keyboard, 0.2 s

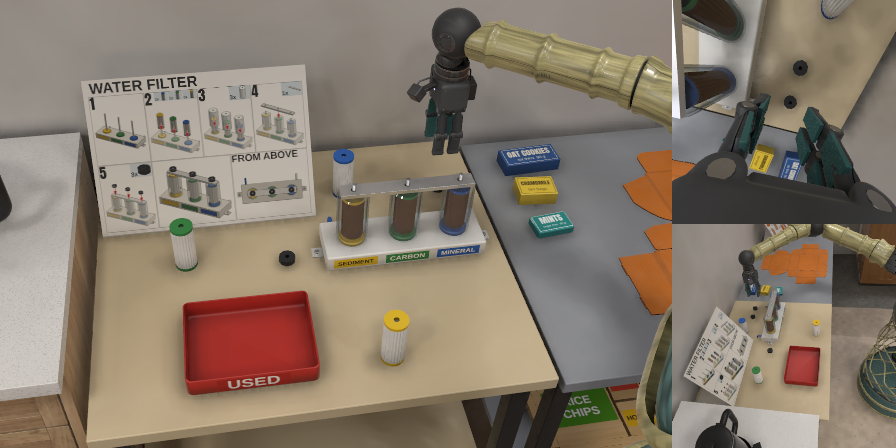R 229 976 1256, 0 100 0, -16 0 99, 46. Camera 1132, 2 70 72, 100 -2 0

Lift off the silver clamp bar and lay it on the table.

> a17 r24 s34
